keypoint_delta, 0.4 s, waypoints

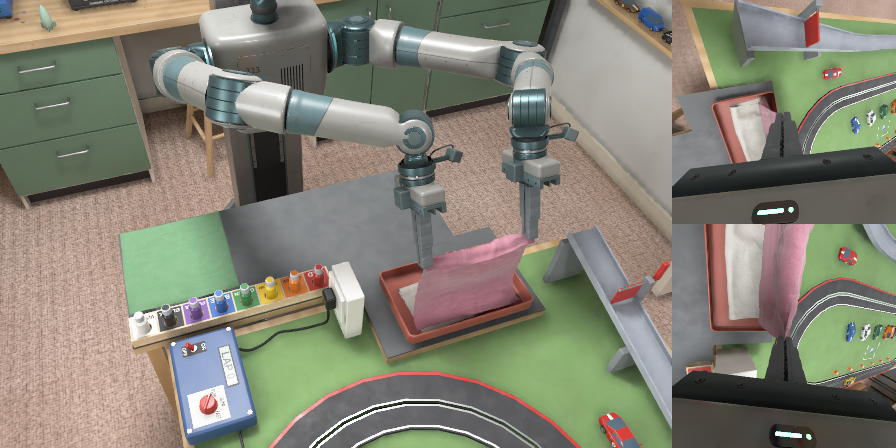R 187 914 720, 15 89 -43, 29 -45 -84, 2. L 412 916 798, 14 89 -43, 30 -45 -84, 2. Camera 1130, 1 75 66, 100 -1 0

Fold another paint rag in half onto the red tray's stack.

R492521522500500501497505508 L493520521496506509499501502
